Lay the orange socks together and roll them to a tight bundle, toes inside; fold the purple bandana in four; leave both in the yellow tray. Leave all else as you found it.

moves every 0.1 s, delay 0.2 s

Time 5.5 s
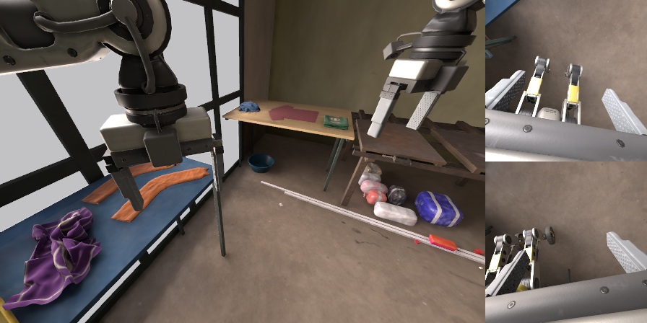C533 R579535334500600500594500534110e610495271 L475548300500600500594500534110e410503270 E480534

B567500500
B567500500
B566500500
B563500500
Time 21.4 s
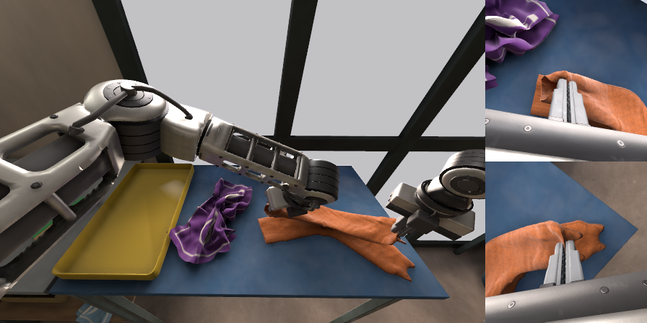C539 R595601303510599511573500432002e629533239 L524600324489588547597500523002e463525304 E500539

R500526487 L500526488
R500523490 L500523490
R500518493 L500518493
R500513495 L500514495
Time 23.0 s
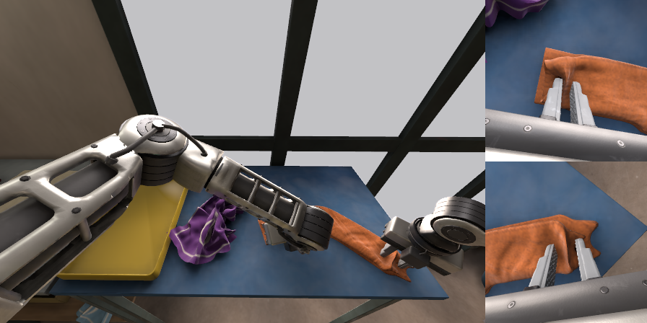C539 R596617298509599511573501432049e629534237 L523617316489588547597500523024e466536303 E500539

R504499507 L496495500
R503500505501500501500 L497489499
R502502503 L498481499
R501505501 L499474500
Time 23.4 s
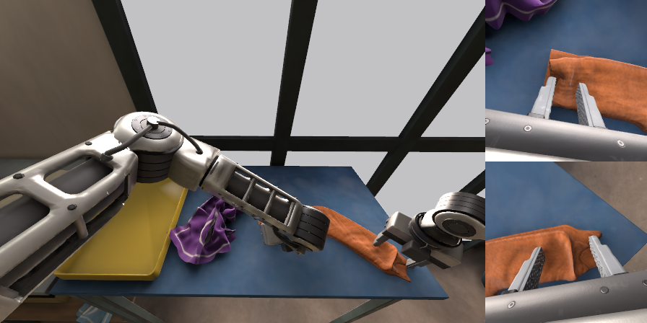C539 R597617301507599513573504432063e629534237 L521614316489588547597500523030e464534304 E500539

R500506500 L500469502500501498500
R500506500 L500465504500502496500
R500505500 L500458509501505491500
R500505500500500500490 L500452514502508485500
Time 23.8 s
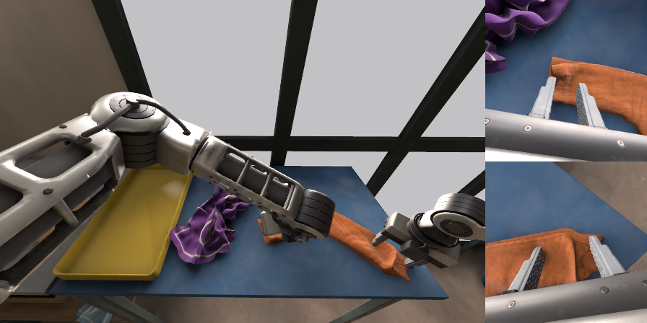C539 R598618301507599514573504432063e629534238 L521603316492588547598498522030e461528304 E500539

R499505501500500500490 L500447517502510482500
R498505502500500501490 L500444518502511480500
R497505502500500501490 L500443519502512479500
R496505503500500501490 L499442519502512479500
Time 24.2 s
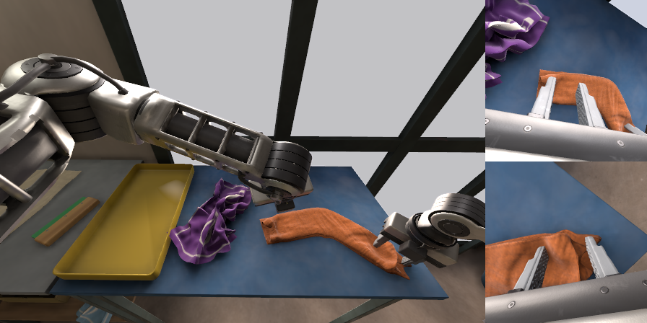C539 R598618302508599513573503432054e629535239 L521579323522585548595471507030e439516305 E500539

R496505503500500501490 L499442519502511480500
R497505502500500501490 L500442518502511480500
R497505502501500501490 L500442518502512479500
R497505502501500500490 L498441518502512479529
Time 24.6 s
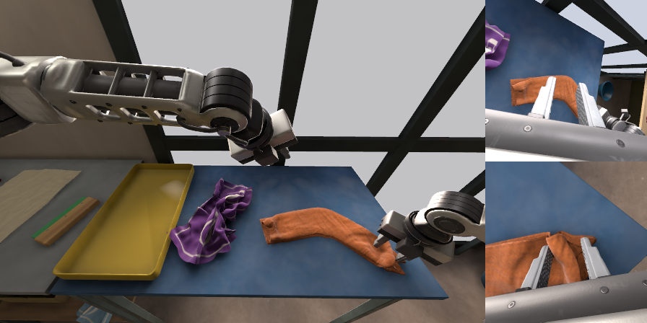C539 R597618303507599513573503432034e629535240 L520553331555571544582443490030e418515300 E500539

R497505502500500500490 L498443517502511480500
R497505501499500500490 L499448515502510482540
R498505501500500501490 L499461511502507486521
R499505500500500501493 L499476507501504491500
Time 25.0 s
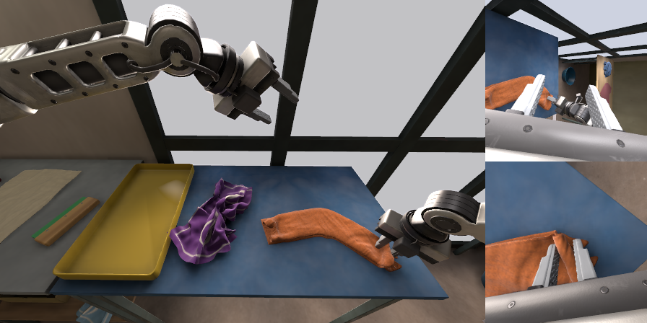C539 R596618304508599514573504432015e629536241 L519531337577552536561424477073e410518297 E500539

R500505499499500500494 L500489504500502496500
L501497502500501499500
hold
hold
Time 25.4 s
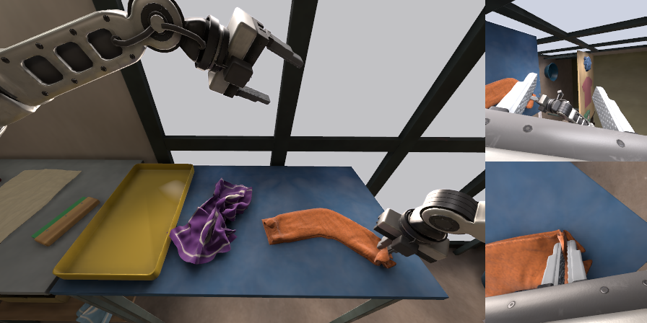C539 R595618304507599514573504432006e629536241 L519521340585542532551418473080e408521297 E500539

hold
hold
L501501500
L502502501
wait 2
L500500500
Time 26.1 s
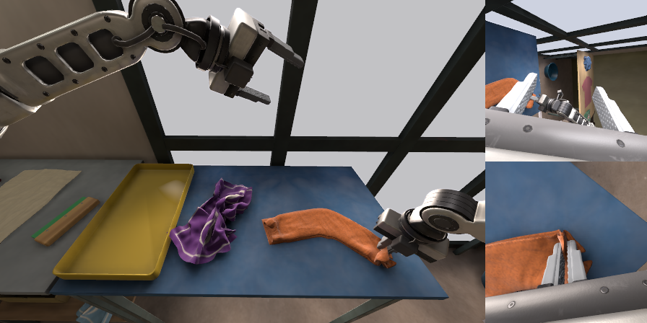C539 R595618304507599514573504432006e629536242 L519522339585542532551418473080e409521297 E500539

hold
Le499495498
Le499490497
Le498487496
L501500501494498498500
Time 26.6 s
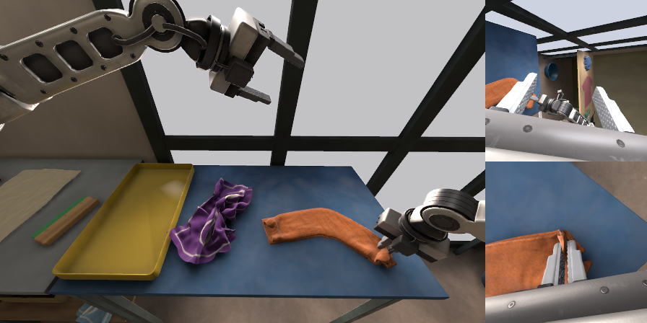C539 R595618304507599514573504432006e629536241 L519521339585542532551418473080e409519297 E500539

R500503498500501500500 L502500502478493493500
R499500498 L503501503462489488500
R498495498499502501500 L503501503455487486500
R497489499500503501500 L502500502454487487500
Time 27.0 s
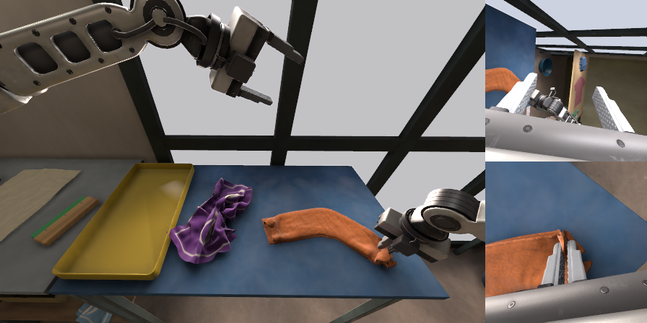C539 R595618304507599514573504431006e629536241 L520521340586543526543410504080e409517297 E500539

R496482500500505501500 L502500501455487488500e505501503
R495477499500506502500 L502501502454488488500
R494473499500507503500 L502502502453488488500
R493471500501507503500 L502503502453489489500
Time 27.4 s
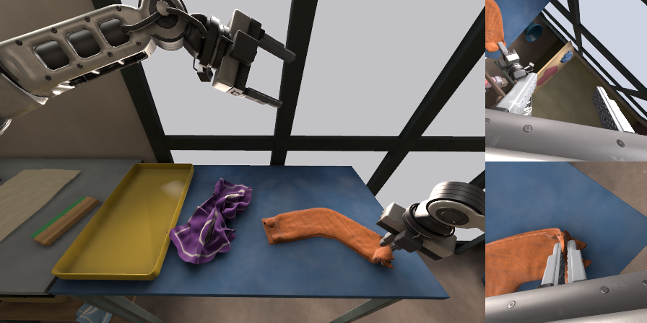C539 R593612303506599513568505427006e629535240 L520521341590541516523425562080e410519298 E500539

R492471501501506503500 L502502502453490490500e503505502
R491471502500506502500 L502502501452490491500
R489472503500505502500 L501503501451490492500
R486473505500504503500 L501503501450490493500
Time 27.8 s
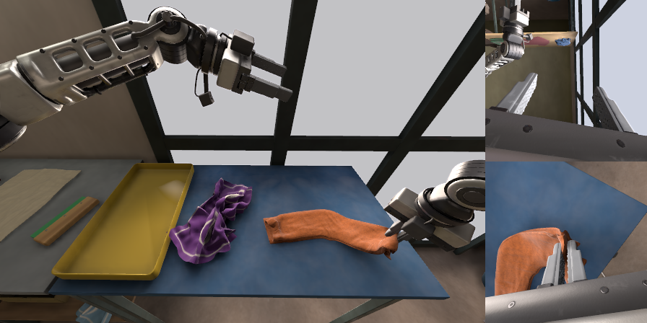C539 R590599303503599514561509421006e629533237 L521522342594533504501484599080e412521299 E500539

R485474506500503503500 L501503501450490494500
R483475508501502502500 L501502500449490493500
R482476509501501502500e498497517 L500502500449489492500e495502497
R481476510501500503500 L499503500449490492500
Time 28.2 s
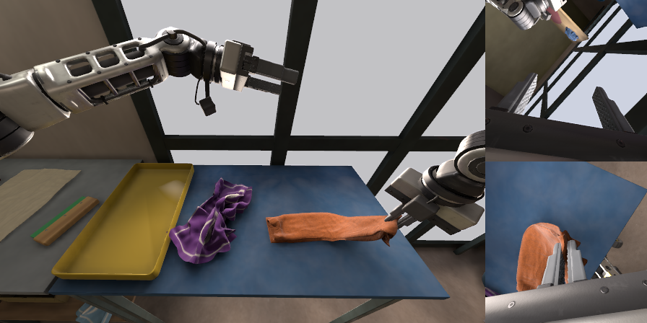C539 R583586306500599514555511418006e628533242 L522523342598521497489564576080e412524299 E500539

R481476510 L499502500448491490500
R480477510500500502500 L499503500448492488500
R480476510500500503500 L499503500448494487500
R481476510 L499503500448496487500
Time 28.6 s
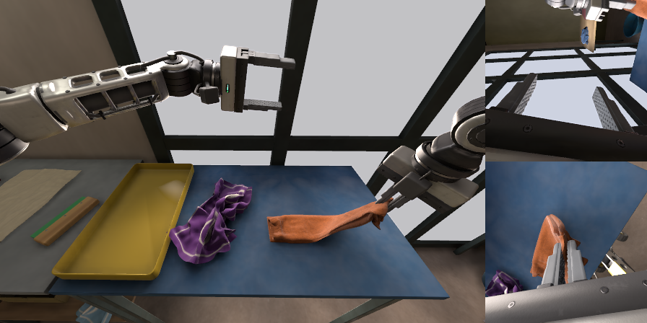C539 R575576310497599515555514418006e627531251 L521524342600504501496600506080e409528298 E500539

R481476510501501502500 L498502500449498487500
R481476510501501503500 L498501500449500487500
R481476509 L498501500449501488500
R481477510501500502500 L499500499450502489500
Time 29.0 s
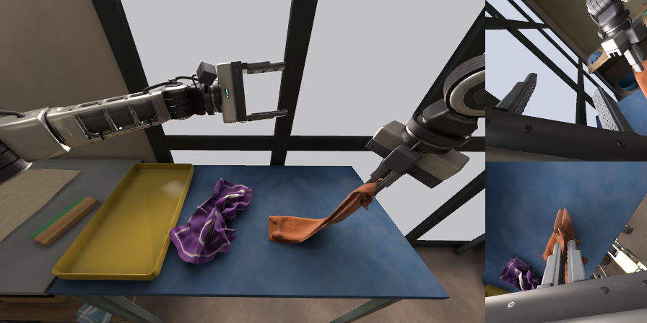C539 R567565314494599516554516417006e623529261 L521525342599488508515574434080e407535297 E500539

R480477511501500502500e489488520 L498500499450503490500
R480478511500501502500 L496500498450503490500
R479478512500502502500 L491500495450502489500
R478479512501502502500 L486500493451501487500
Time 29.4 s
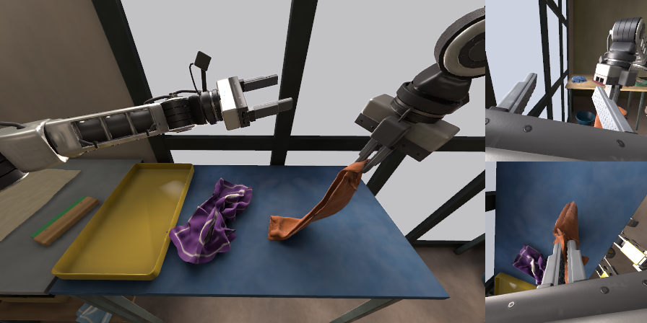C539 R558555319491598516553518417006e618524270 L520525341597481517518505402080e404536295 E500539

R478481512501503501500 L484501491451502486500
R479482513500503501500 L484501491452503485500
R478482514500503500500 L484502492452503484500
R477482514501504500500 L484502492453504482500
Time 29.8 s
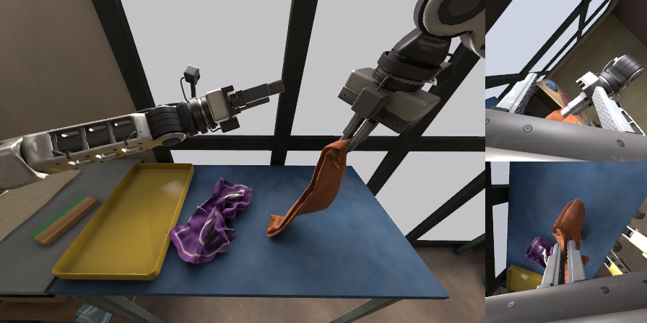C539 R550547323490598517550519415006e613521278 L514525338594479528511441420080e399540291 E500539

R477483514501504500500 L484501493453506481500
R478483514500504500500e478485515 L485501494454508481500
R478484514500504500500e478478511 L486502494455509481500
R478483514500504500500e478479509 L487502494455510481500e494515486
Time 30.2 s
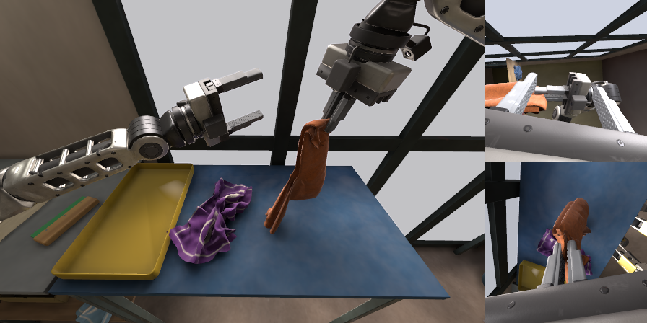C539 R539538330491598517544519413006e600514288 L506526335590478537482402488080e393553283 E500539

R479483514501504500500e477484510 L487501494454510481500e494513487
R479484514501504501500 L486502493452511480500e491507486
R480485512500503501500 L486501493453511480500e490501487
R483487510500503500500 L486501494453511480500e490500487
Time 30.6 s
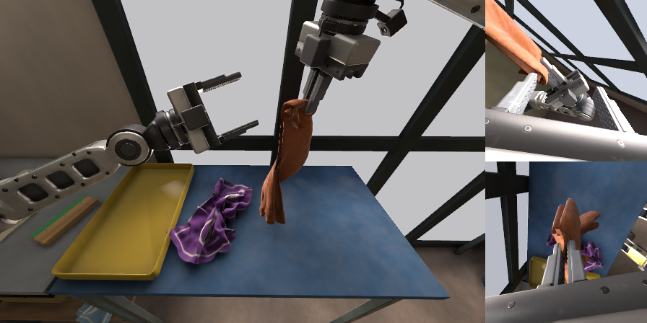C539 R529531336492598518539520410006e590506292 L500527332590479539459427555080e390557277 E500539

R487490508 L487502494453510480500e490499487
R490492506501502500500e488490501 L488502495457509483500e491499488
R493495504e493490498 L493501497475506490500e495499493
R496497503e496492498 L498500499492502496500e498500498
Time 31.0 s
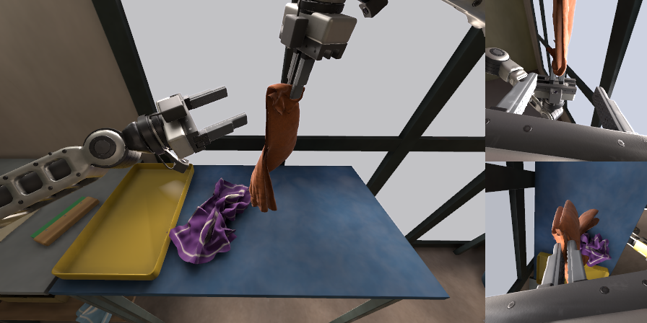C539 R524527340493598518537519409006e584503295 L495528330590480539457484589080e386557273 E500539

Re498496499
hold
L500500500
hold
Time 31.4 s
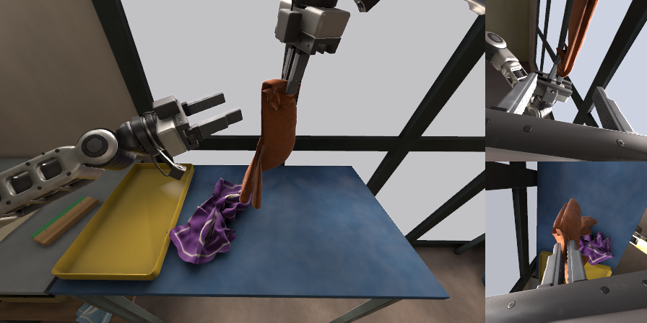C539 R522526341493598518536520409006e581500294 L494528329590480539460500592080e385557271 E500539

hold
hold
hold
hold
